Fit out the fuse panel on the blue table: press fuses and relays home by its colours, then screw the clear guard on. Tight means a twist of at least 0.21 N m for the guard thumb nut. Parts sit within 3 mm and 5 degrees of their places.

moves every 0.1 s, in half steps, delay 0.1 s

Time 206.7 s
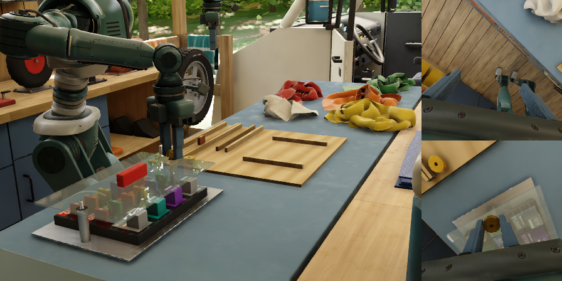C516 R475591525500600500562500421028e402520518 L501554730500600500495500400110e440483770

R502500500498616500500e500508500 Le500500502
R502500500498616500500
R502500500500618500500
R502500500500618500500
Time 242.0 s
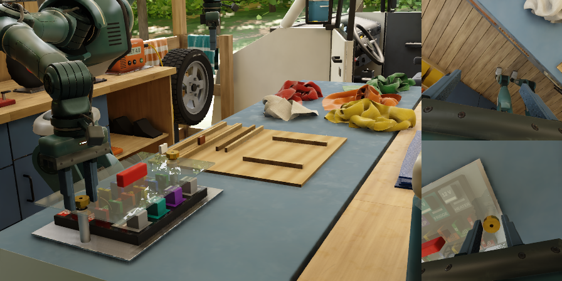C516 R439591460499600499445499416036e396517518 L502555730500600500495500400110e440484770

R500500500500386500500
R502500500500386500500
R500498500500386500500
R500500498500386500500
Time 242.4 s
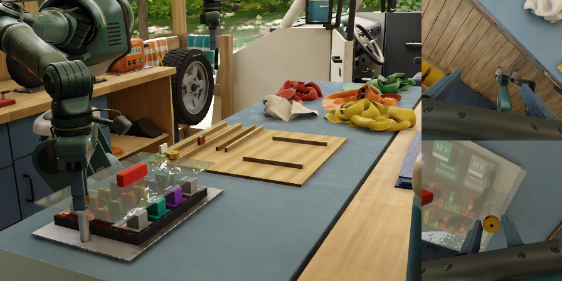C516 R439591460499600499524500403036e396516518 L502555730500600500495500400110e440484770

R500500498500384500500
R500500500500384500500
R500500500500386502500
R500500500500386502500
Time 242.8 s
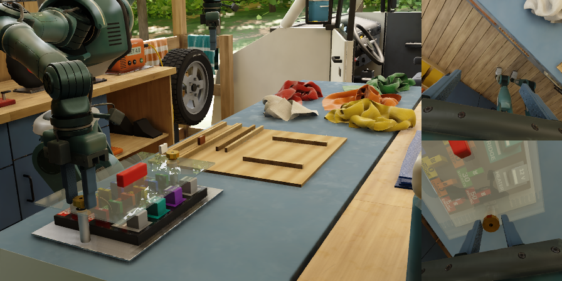C516 R439591460499600499588500452036e396516518 L502555730500600500495500400110e440484770

R500500500502386500500e496510501
R500500500502386500500
R500500500500410500500
R500500500500454500500
